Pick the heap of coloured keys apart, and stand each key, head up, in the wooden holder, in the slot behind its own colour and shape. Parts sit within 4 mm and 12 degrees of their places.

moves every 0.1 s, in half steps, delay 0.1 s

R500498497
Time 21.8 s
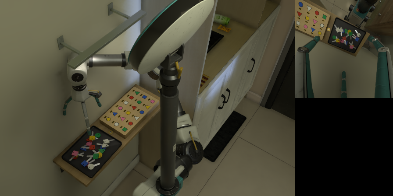C548 R440814504500600500435500424175t500404700i583548700m417548700e525757529

R503504494
R506512492
R509522489
R513528488
R512528489
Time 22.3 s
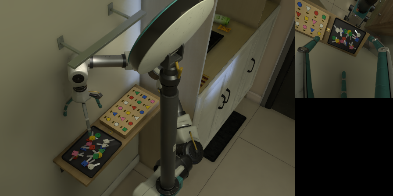C548 R441816503500600500435500424175t500404700i583548700m417548700e525758530

R510520490
R504510493
hold
hold
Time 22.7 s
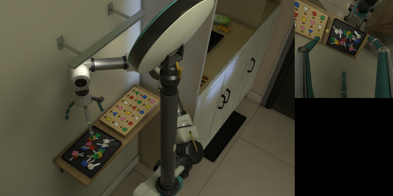C548 R443820502500600500435500424175t500404700i583548700m417548700e526759531

hold
hold
hold
R500498494
R500496494
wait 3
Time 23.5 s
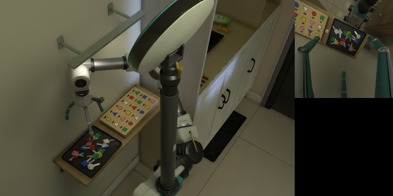C548 R443820502500600500435500424175t500404700i583548700m417548700e526759531

R502498496
B495498496
B484493485
B470487472
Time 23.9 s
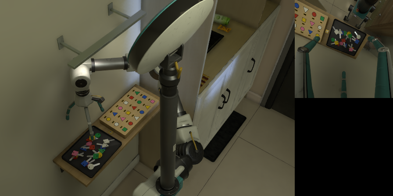C548 R444820502501600500434500425175t500404700i583548700m417548700e527759530

B458483461
B452481456
B453482457
B461485464
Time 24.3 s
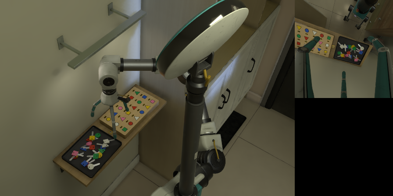C548 R480819505500600500425499434175t500404700i583548700m417548700e567759522

B474491475
B489497489
hold
hold
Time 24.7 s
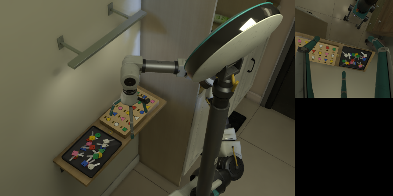C548 R492820505499600500422499438175t500404700i583548700m417548700e577759517

hold
hold
hold
hold
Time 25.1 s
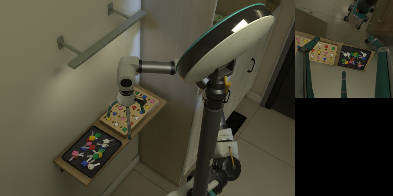C548 R490820504500600500422500438175t500404700i583548700m417548700e577758517

hold
hold
hold
hold
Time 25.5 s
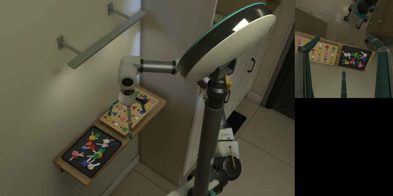C548 R490820505500600500422500438175t500404700i583548700m417548700e578759518

hold
hold
R499502502494500505500t500505500i495497500m505497500
R498510506486502512500t500511500i491495500m509495500
R497520515472504524500t500512500i490494500m510494500
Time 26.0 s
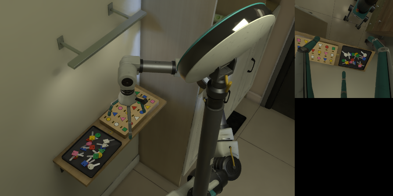C548 R490820505499600499422499438175t500405700i582547700m418547700e578759518

R496526519461504533500t500511500i491495500m509495500
R497528525455502541500t500511500i490495500m510495500
R498530526452500545500t500511500i491495500m509495500
R499528522455496548500t500511500i491494500m509494500
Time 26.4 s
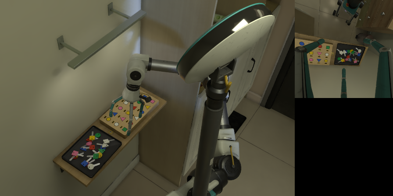C548 R488824507483596480423474442144t500422700i568539700m432539700e588770525

R500526517457492552500t500511500i491494500m509494500
R501526513461490556500t500511500i490494500m510494500
R502526511465490561500t500511500i490495500m510495500
R502526507470490565500t500511500i490495500m510495500
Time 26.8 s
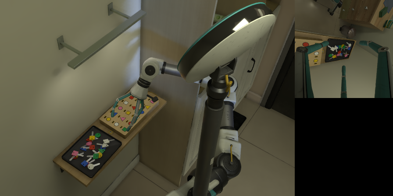C548 R487828509458579455438439450115t500437700i556532700m444532700e604790531

R502526504473494567500t500511500i490494500m510494500
R499530502476500567500t500512500i490494500m510494500
R497532500477508565500t500512500i490494500m510494500
R493536500476518559500t500512500i490494500m510494500e578598468
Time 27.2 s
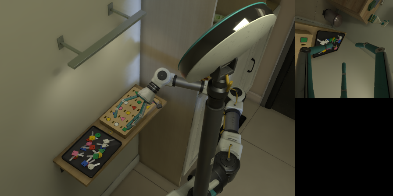C548 R485831509435550442469413461085t500452700i543525700m457525700e618809530

R491540498472530552500t500512500i489494500m511494500e574590463
R486546499463544537500t500512500i489494500m511494500
R481552499449554522500t500506500i489494500m511494500
R477552498430560504500t500506500i495497500m505497500
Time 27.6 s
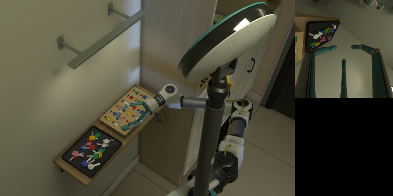C548 R482835510416517448494403478054t500468700i530517700m470517700e630825525

R475548497414564489500t500502499m501499499
R474542495399562478500t500504499i498499499m502499499
R474534495388558470500t500501500i498499500m502499500
R474524498382554468500t500501500i498498499m502499500
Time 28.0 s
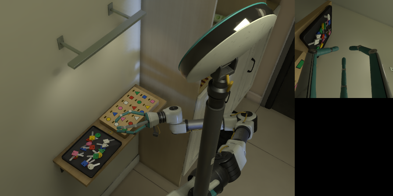C548 R477842512403502477492404526042t500473699i524514700m476514699e637839517

R473516500378552467500t500501500i498499500m501499500
R470514500380550464500t500500501i500500501
R464516501384548459500t500499500i501500500e412558505
R461518499404542452500t500499500e391514537
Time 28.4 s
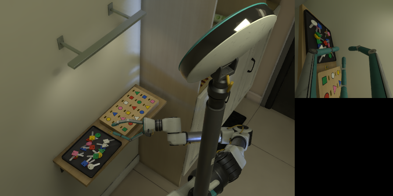C548 R472846514401514502494446584038t500475699i522513699m478513699e632858511

R459522495428532442500
R462524492458516435500
R465522494482500433500
R471516496504482431500
